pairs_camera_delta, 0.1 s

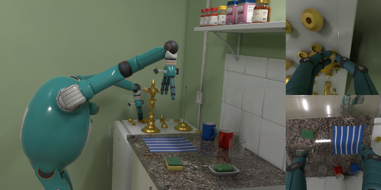R 129 -4 1662, -4 99 17, -23 -17 96, 126, tips 0 -75 146, 12 74 147, -12 74 147. L -21 176 2581, 13 98 16, -14 -14 98, 9, tips 0 14 146, 12 -13 146, -12 -12 147. Base. Camera 633, 4 -99 -17

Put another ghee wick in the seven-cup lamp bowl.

R: position x=+0 y=+0 z=+1 | L: position x=+0 y=+3 z=+1 rotation rx=+0.0 ry=+0.0 rz=+0.1 grip=+4 thumb thumb_x=+0 thumb_y=+3 thumb_z=+0 index index_x=+0 index_y=-4 index_z=+1 middle middle_x=+0 middle_y=-3 middle_z=+0 | base forward=+0 left=+0 turn_left=+0.0
